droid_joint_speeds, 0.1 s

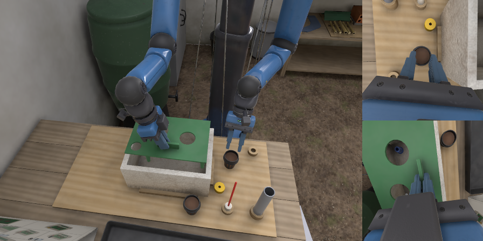R joints -11 31 78 19 -108 -86, 587 -44 232, -7 31 -95, 97 23 1, 7. L joints -14 -16 114 -9 -70 -161, 439 158 122, 49 3 -87, 6 -100 0, 31. Torso joints 823. Base. Camera 968 183 850, -60 -26 -76, -38 93 -2

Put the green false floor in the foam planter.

[0.01, -0.01, -0.11, -0.01, 0.11, -0.05, 1.00, 0.02, -0.01, 0.01, 0.01, 0.01, -0.02, 0.25, 0.000, 0.000, 0.000, 0.00]
